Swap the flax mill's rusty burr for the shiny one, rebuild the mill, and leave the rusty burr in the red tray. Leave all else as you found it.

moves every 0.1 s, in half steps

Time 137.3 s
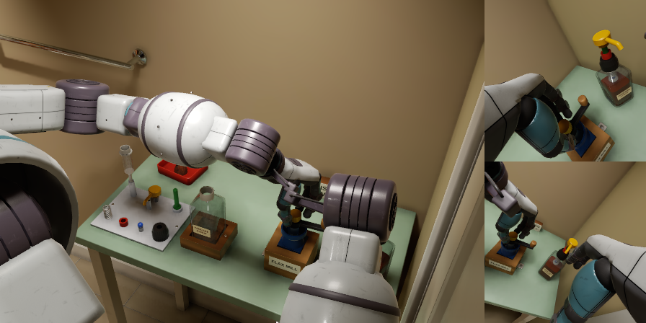C538 R552665395500600500556500583119t521486652i530630654m506630655e506672283 L532686444500600498430499428029t521467654i534419655m509417655e412645486

L501498498504464500500t500494500i500505500m500506500
L498502499504484502500t501496499i500501500m500503499
Lt501489497i499504499m499506497
Lt502484495i499506498m499509496
Lt500493498i499503499m499505498
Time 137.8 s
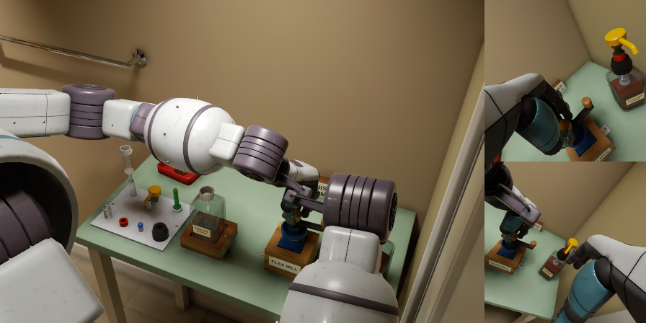C538 R552665395500600500556500583119t521486652i530630654m506630655e506672283 L532686444500600500439500421019t522460652i533423654m509419654e416646482

L500498500
L500498500500502500500t500494498m500506498
L500498500500504500500t500491498i500504499m500508498
L500498500500516500500
L497498501500556500500m500507498e458482543
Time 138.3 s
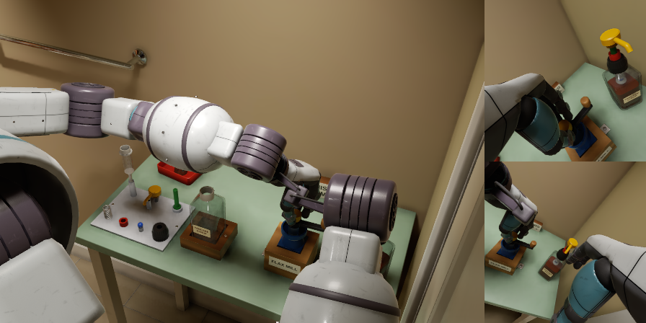C538 R552665395500600500556500583119t521486652i530630654m506630655e506672283 L532686444500600500431500428018t522461653i533424654m509420655e415645483

L496498503498592499500
L495498504498600499500t499492498i500501500e435470560
L497500505496594498500m500506498
L500500504496586498500t498493498e465468535
L500498504496578498500t498494498m500505498e481454531
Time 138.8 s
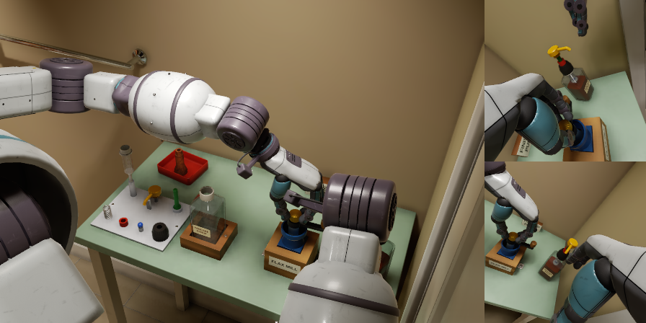C538 R552665395500600500556500583119t521486652i530630654m506630655e506672283 L531686444500600501400500506019t522461653i534424654m509420655e402637496

L502498505496572498500t498495498i500500499m500504498
L502500505496570500500t498496499
L502500505497568501500t498495499
L504498505498568499500t498492498i499501500m500505498
L504500505498570499500t499486496i499505499m500507497
